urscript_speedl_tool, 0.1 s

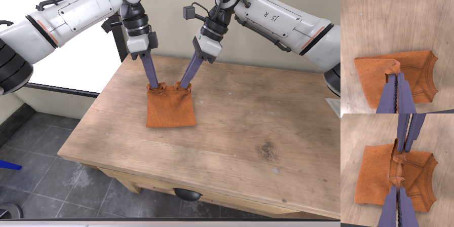R 50 335 399, -37 92 -12, 0 13 99, 5. L -57 336 399, 18 98 -13, 0 13 99, 4. Base. Head 0 52. Camera 591, 0 79 62, 100 0 0

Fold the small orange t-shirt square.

speedl(in_tool([-0.020, 0.067, 0.055, 0.03, 0.00, 0.00]), a=5) # right
rq_move(255) # right
speedl(in_tool([0.010, 0.062, 0.057, 0.07, 0.00, -0.01]), a=5) # left
rq_move(254) # left
set_base([0.000, 0.000, 0.00])
set_head([0.00, 0.00])
